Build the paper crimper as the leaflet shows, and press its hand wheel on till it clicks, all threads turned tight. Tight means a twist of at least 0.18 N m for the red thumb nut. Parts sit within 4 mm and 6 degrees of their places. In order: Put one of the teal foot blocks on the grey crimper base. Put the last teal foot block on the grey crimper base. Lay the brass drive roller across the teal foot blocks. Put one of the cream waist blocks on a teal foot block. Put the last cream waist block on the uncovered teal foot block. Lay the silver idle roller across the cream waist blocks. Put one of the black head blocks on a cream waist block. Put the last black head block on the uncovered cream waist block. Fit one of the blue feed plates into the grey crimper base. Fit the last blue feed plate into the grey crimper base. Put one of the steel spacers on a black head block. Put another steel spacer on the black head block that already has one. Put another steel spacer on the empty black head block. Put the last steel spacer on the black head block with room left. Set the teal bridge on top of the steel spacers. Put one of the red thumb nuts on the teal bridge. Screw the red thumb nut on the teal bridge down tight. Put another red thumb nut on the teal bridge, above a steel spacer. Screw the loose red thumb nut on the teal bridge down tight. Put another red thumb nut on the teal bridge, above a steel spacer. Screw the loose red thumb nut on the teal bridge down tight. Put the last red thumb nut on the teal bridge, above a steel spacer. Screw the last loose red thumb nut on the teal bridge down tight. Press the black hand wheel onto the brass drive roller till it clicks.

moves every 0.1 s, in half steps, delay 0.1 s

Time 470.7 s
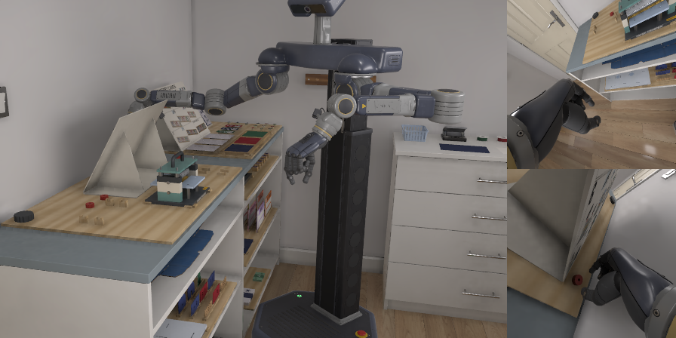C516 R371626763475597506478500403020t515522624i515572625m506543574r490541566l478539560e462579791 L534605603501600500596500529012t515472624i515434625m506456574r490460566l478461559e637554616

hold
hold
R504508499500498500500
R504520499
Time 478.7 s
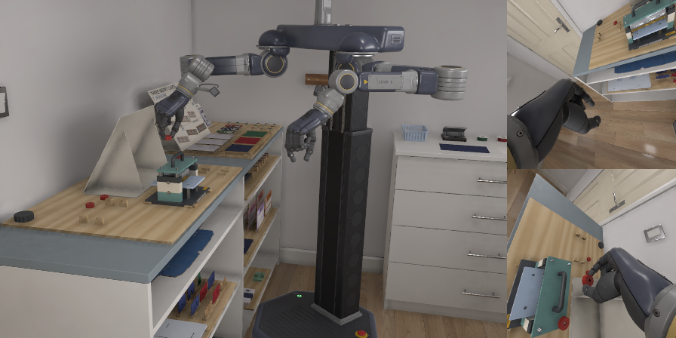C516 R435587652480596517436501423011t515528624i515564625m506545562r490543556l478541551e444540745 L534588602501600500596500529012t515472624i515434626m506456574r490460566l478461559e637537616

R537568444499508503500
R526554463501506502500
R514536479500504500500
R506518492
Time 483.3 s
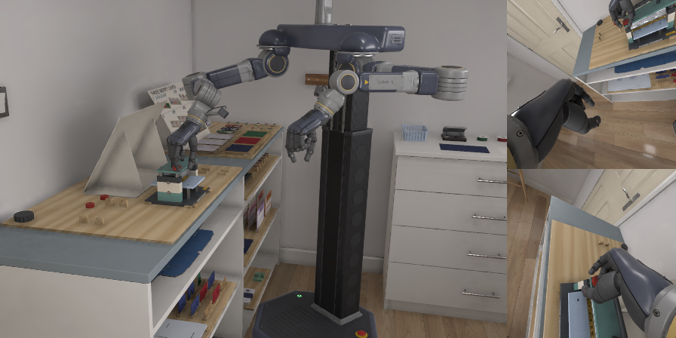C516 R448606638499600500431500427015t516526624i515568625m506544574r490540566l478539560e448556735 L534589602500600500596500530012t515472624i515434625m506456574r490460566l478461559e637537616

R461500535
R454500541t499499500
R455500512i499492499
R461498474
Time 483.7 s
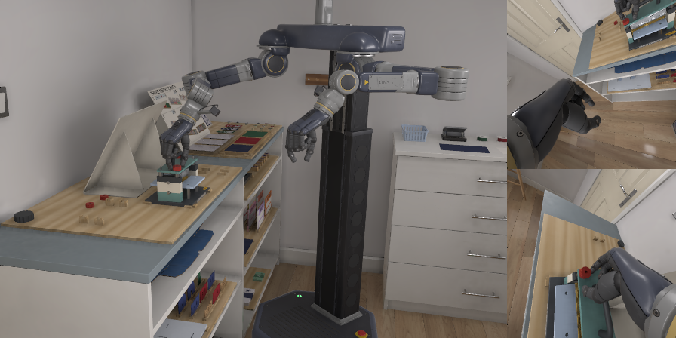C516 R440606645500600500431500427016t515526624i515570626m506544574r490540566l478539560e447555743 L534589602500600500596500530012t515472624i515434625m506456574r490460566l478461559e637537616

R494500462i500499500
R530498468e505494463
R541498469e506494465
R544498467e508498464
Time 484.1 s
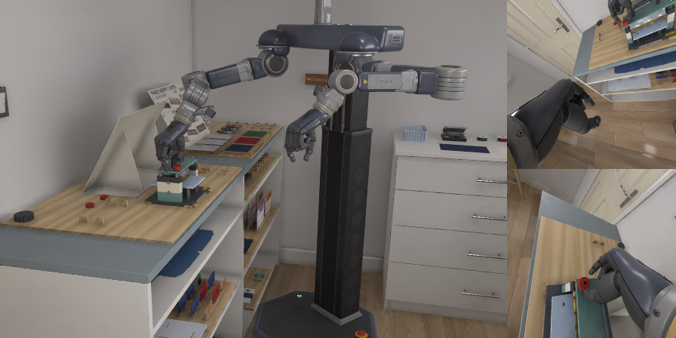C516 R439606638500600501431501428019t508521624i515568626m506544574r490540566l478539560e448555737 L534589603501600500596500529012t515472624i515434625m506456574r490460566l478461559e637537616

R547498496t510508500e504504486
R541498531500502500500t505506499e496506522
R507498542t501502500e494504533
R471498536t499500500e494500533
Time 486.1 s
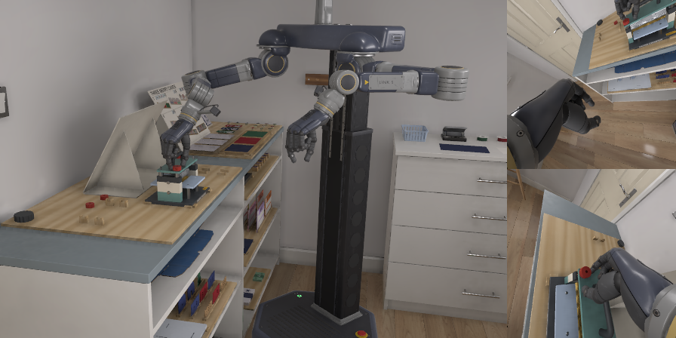C516 R442606644500600501431500428017t515526624i515572626m506544574r490540566l478539560e447555743 L534589602500600500596500530012t515472624i515434626m506456574r490460566l478461559e637537616

Ri500499500
hold
Ri500501500
hold
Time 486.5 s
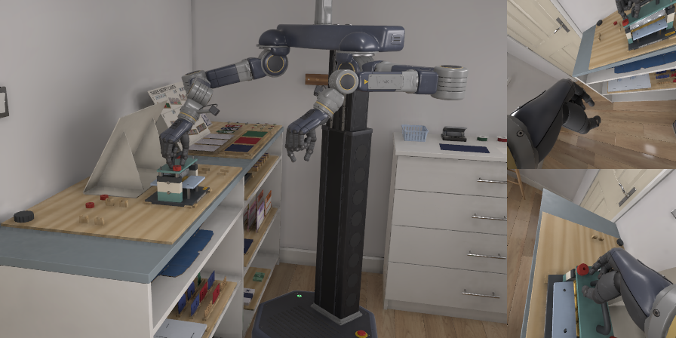C516 R441606646500600500431500428015t515526624i515568626m506544574r490540566l478539560e447555744 L534588603500600500596500529012t515472624i515434625m506456574r490460566l478461559e637537616

hold
R499498503
hold
R501500502
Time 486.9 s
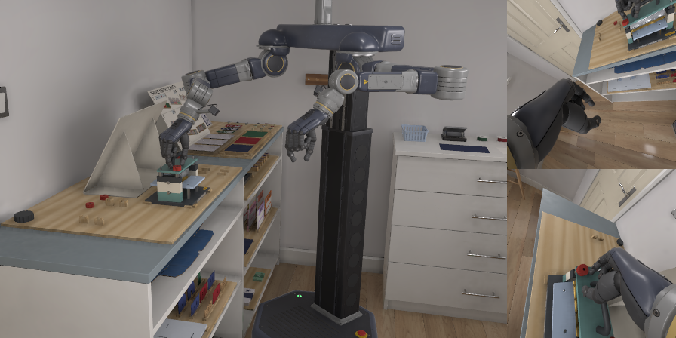C516 R441606646500600500431500428015t515526624i515568625m506544574r490540566l478539560e447555744 L534588603500600500596500529012t515472624i515434625m506456574r490460566l478461559e637537616

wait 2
R480498481
R465498461
R492498461
R528498470e504496467
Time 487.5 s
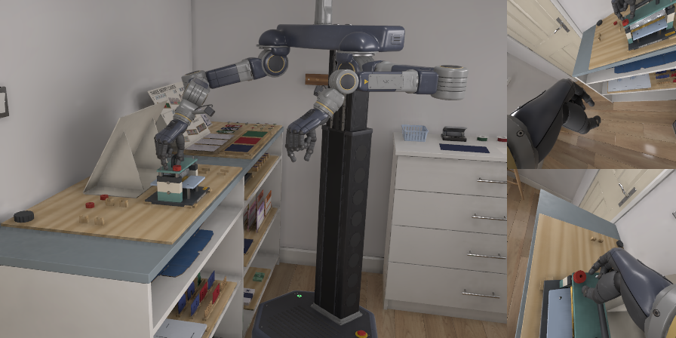C516 R437606642500600501431501428015t515526624i515568625m506544574r490540566l478539560e447555740 L534588603500600500596500530012t515472624i515434625m506456574r490460566l478461559e637537616

R543498470e506494465
R547498469t508502500
R549498495t512508500
R542500529t507508499
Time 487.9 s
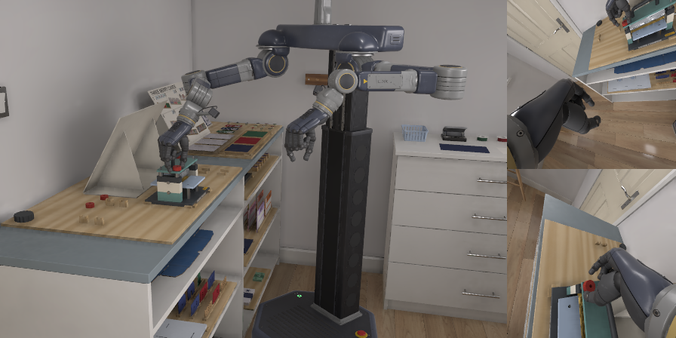C516 R441606637500600501431501428023t508518625i515568625m506544574r490540566l478539560e448554733 L534588603501600500596500529012t515472624i515434626m506456574r490460566l478461559e637537616

R508500539t500502500
R471498536t498500500e492496534
R461498537
R456500541t499499500
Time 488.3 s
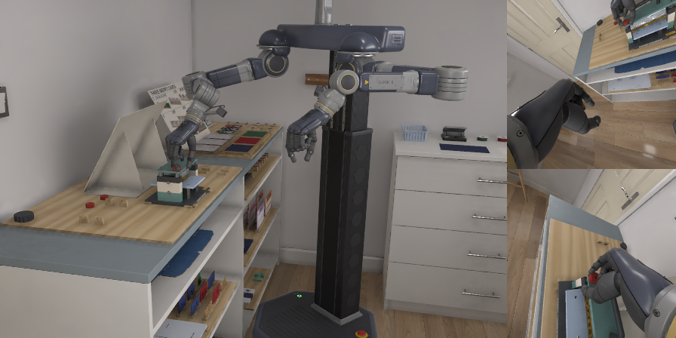C516 R447606640500600500431500427015t517526624i516569626m506544574r490540566l478539560e447555738 L534589602500600500596500530012t515472624i515434625m506456574r490460566l478461559e637537616

R459500509i499493499
R462498472
R493498463i500499500e505492461
R528500468e504492467
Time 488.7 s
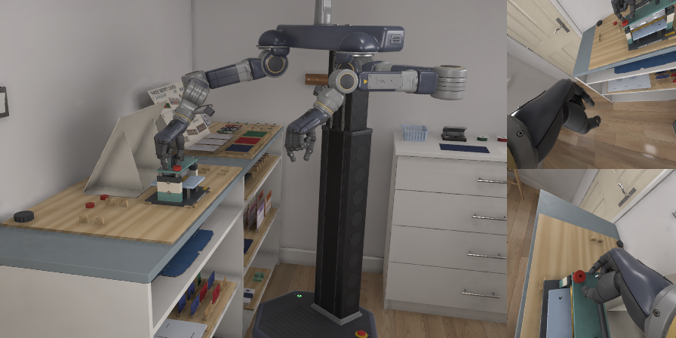C516 R436606642500600500431500428015t515525624i515568625m506544574r490540566l478539560e447555740 L534588603501600500596500529012t515472624i515434626m506456574r490460566l478461559e637537616

R543500470
R547498469
R549498495t511507500
R542500529t507508500
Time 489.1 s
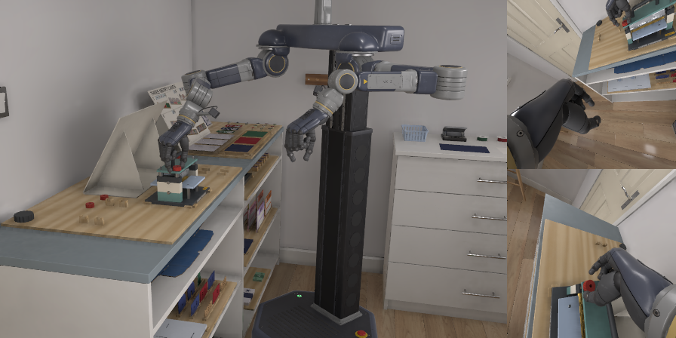C516 R443606636500600501431500428021t511520625i515569626m506544574r490540566l478539560e448554733 L534588603500600500596500529012t515472624i515434626m506456574r490460566l478461559e637537616

R508500539t501502500
R471498536e492496534
R461498537t498499500e492494536
R456500541e494496535
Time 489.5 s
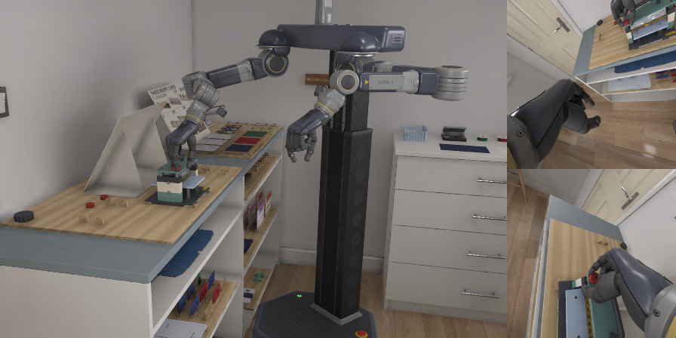C516 R446606640500600500432500427016t516526624i516571626m506544574r490540566l478539560e447555738 L534589602500600500596500530012t515472624i515434625m506456574r490460566l478461559e637537616

R457500509i499492499e498496507
R460498473i500496499e503494468
R494498462i500499500e505494461
R530500470
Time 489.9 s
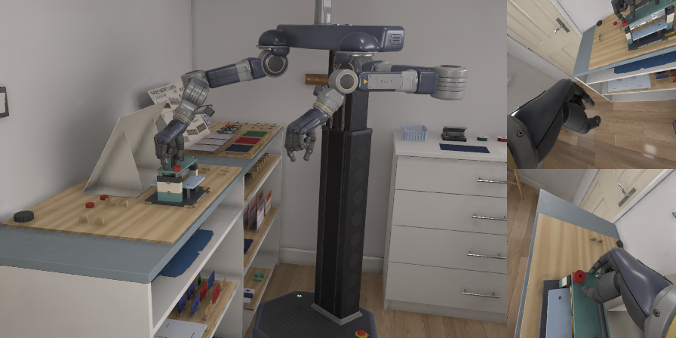C516 R436606642500600500431500428015t515526624i515568625m506544574r490540566l478539560e447554740 L534588603500600500596500529012t515472624i515434626m506456574r490460566l478461559e637537616

R543498470i500501500
R546498467
R548498493t511507500
R541500531t506507499e496504520
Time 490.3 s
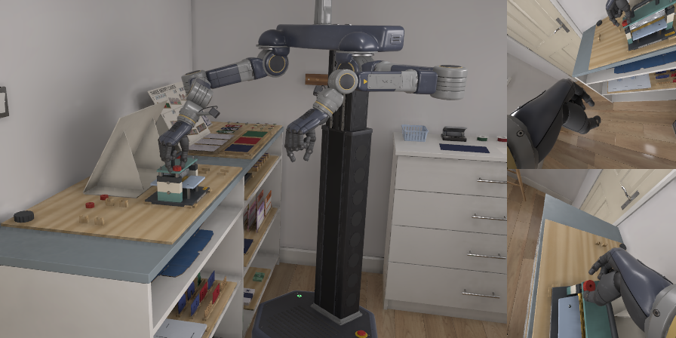C516 R443606635500600501431500428021t512520625i515568625m506544574r490540566l478539560e448554733 L534588603500600500596500529012t515472624i515434626m506456574r490460566l478461559e637537616

R509500541t501502500e492500534
R471498536t499500500e494500533
R461498535t498499500e494498535
R454500540
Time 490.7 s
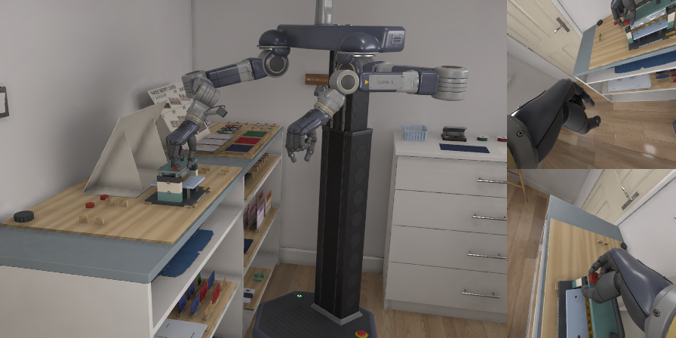C516 R446606640500600500432500427016t516526624i516570626m506544574r490540566l478539560e447555738 L534588602500600500596500530012t515472624i515434625m506456574r490460566l478461559e637537616

R455500512i499492499
R461498474i500496500
R494498462i500499500
R530500468
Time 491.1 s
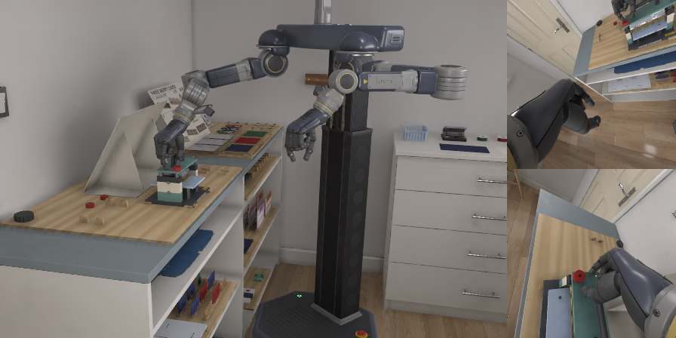C516 R437606643500600500431500428015t515525624i515568625m506544574r490540566l478539560e447554740 L534588603501600500596500529012t515472624i515434626m506456574r490460566l478461559e637537616

R542498468e506494465
R546498467t507502501
R549498495t512507500
R541500531t507507499
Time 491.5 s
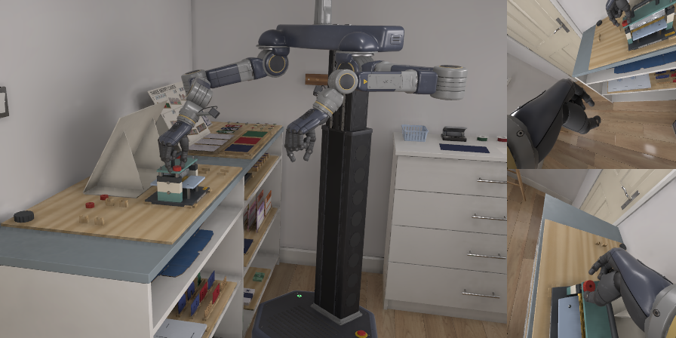C516 R443606635500600500431500428021t511520625i515568625m506544574r490540566l478539560e448553733 L534588603500600500596500529012t515472624i515434625m506456574r490460566l478461559e637537616

R509500541t501502500
R471498536t498500500e493496531
R461498535e492494536
R457500543e493496540
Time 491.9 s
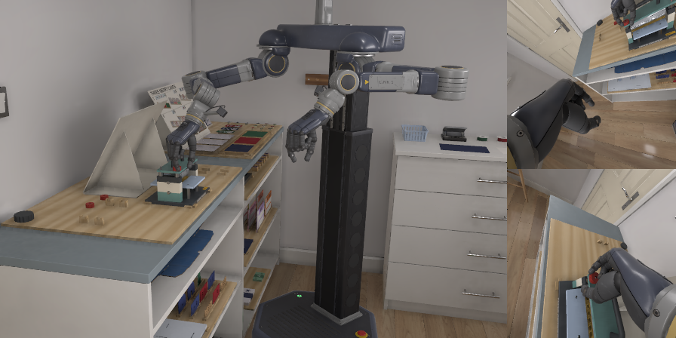C516 R447606640500600500432500427016t516526624i516570626m506544574r490540566l478539560e447555738 L534589602500600500596500530012t515472624i515434625m506456574r490460566l478461559e637537616

R477500534i499493499
Ri500495499
Ri500499500
hold
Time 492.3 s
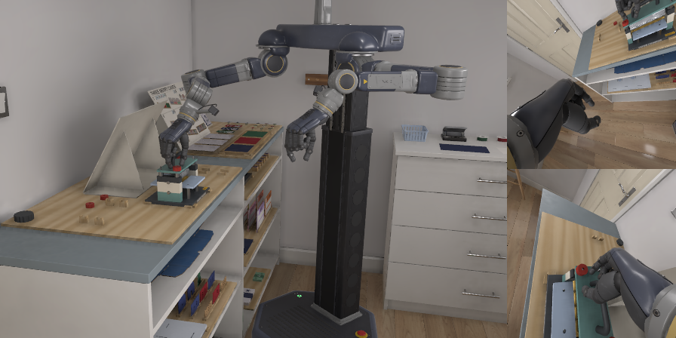C516 R440606647500600500431500428015t515526624i515568625m506544574r490540566l478539560e446554744 L534588603501600500596500529012t515472624i515434625m506456574r490460566l478461559e637537616

hold
hold
R478498482
R463498461
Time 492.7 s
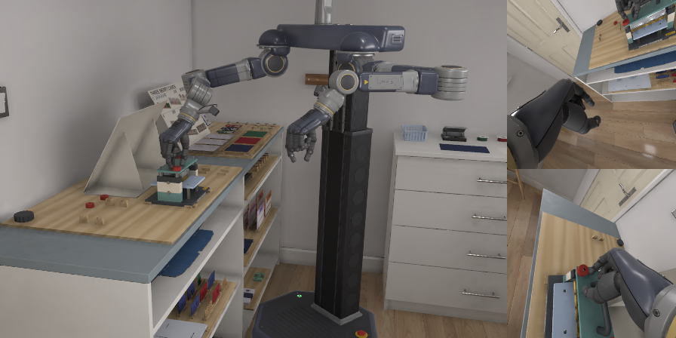C516 R441606646500600501431500428015t515526624i515568626m506544574r490540566l478539560e446554744 L534589602500600500596500529012t515472624i515434625m506456574r490460566l478461559e637537616

R492498461
R528500470
R543498470e506496465
R549498468t508501501
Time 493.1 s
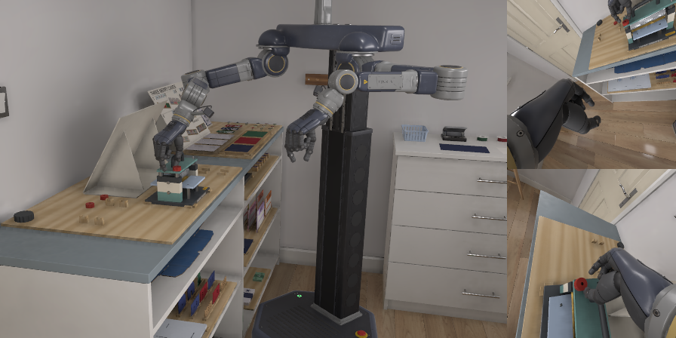C516 R437606639500600501431501428016t511525624i515568626m506544574r490540566l478539560e447554736 L534589602501600500596500529012t515472624i515434625m506456574r490460566l478461559e637537616

R551498495t512507500
R542500529t508508499
R508500539t501502500
R471498536t498500500e492496536
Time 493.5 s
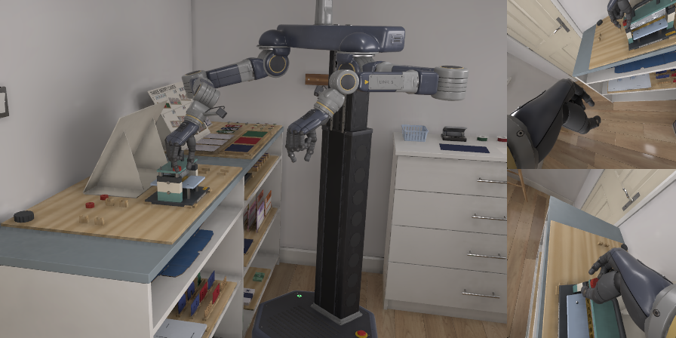C516 R448606637500600501431500428015t517525624i515568626m506544574r490540566l478539560e448554734 L534589602500600500596500530012t515472624i515434625m506456574r490460566l478461559e637537616

R461498537e492492536
R456500541
R459500509i499493499
R460498473
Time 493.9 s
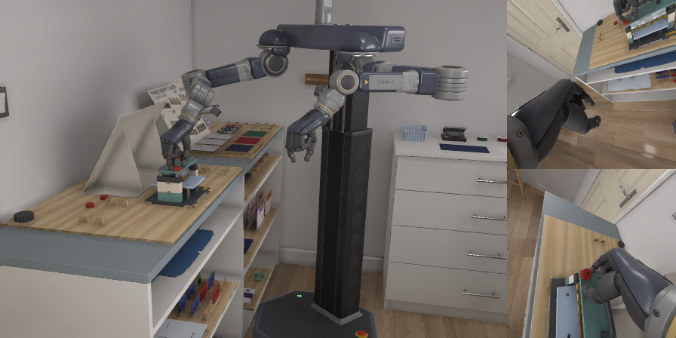C516 R441606644500600500431500428016t516526624i515571626m506544574r490540566l478539560e446554742 L534589602500600500596500530012t515472624i515434625m506456574r490460566l478461559e637537616

R493498463i500499500
R530500470
R542498468e507496462
R546498467e507494462
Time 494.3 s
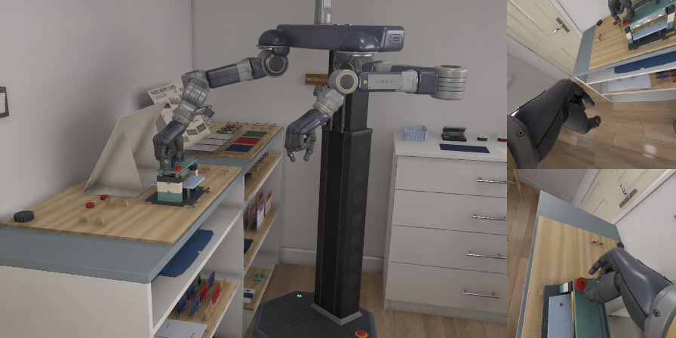C516 R438606639500600501431501428017t509524624i515568626m506544574r490540566l478539560e447554737 L534589603501600500596500529012t515472624i515434625m506456574r490460566l478461559e637537616

R549498495t511508500e503500489
R541500531e496506522
R508500539t501502500e494504533
R471498536t499500500e494500533
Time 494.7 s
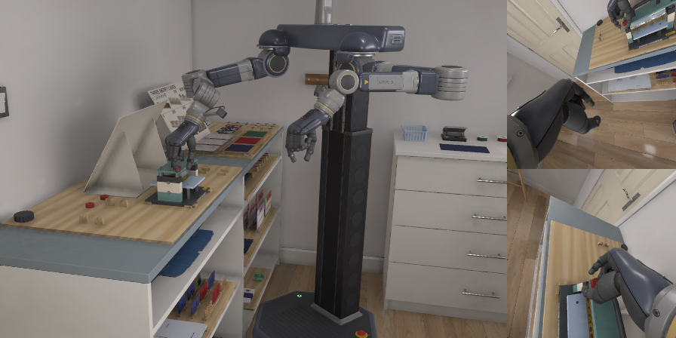C516 R448606638500600501431500428015t517526624i515568626m506544574r490540566l478539560e448554734 L534589602500600500596500530012t515472624i515434625m506456574r490460566l478461559e637537616

R461498537t498499500e494500535
R456500541e495500537
R457500511i499493498e498496507
R460498473e502492472
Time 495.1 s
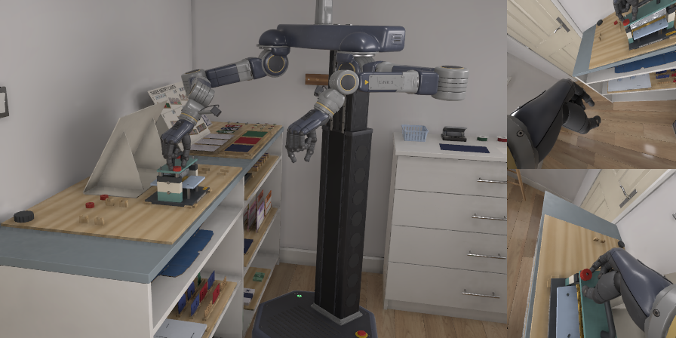C516 R441606644500600500431500428017t515525624i515571626m506544574r490540566l478539560e446554742 L534589602500600500596500530012t515472624i515434626m506456574r490460566l478461559e637537616

R492498461
R530498468i500501501
R542498468i500501501
R543498464t507502500
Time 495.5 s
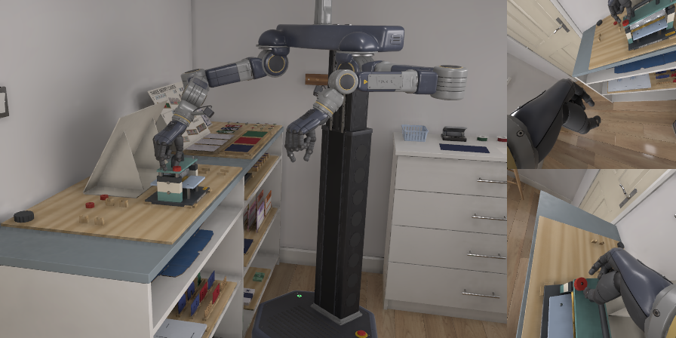C516 R437606639500600501431501428016t511524624i515568625m506544574r490540566l478539560e447553736 L534588603501600500596500529012t515472624i515434626m506456574r490460566l478461559e637537616

R527498473t511508500
Rt508509499
Rt502503500
Rt499500500
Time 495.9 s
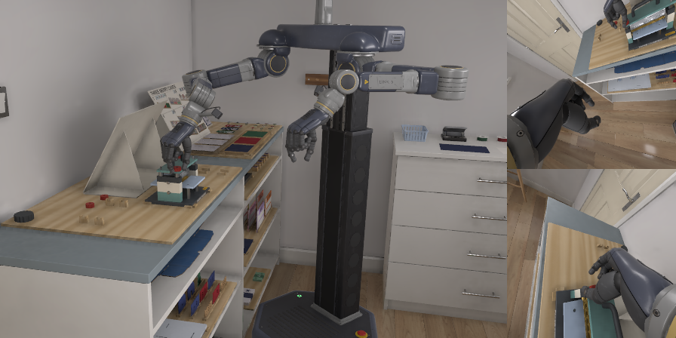C516 R444606633500600501431500428015t517526624i515569626m506544574r490540566l478539560e449553731 L534589602500600500596500530012t515472624i515434625m506456574r490460566l478461559e637537616

hold
Rt498499500
R501498504
R502498506
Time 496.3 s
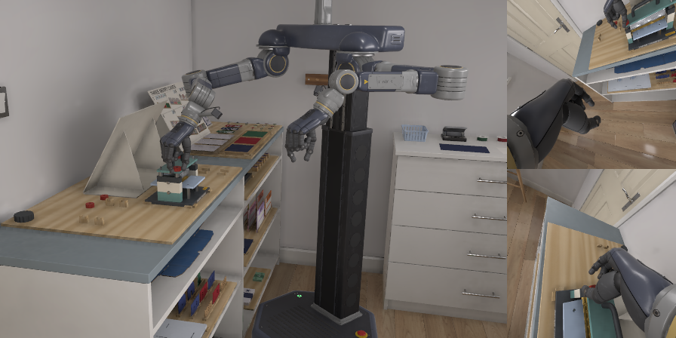C516 R444606633500600500431500428015t516526624i515569626m506544574r490540566l478539560e449553731 L534588603500600500596500529012t515472624i515434625m506456574r490460566l478461559e637537616

hold
hold
hold
R522498525e495496516
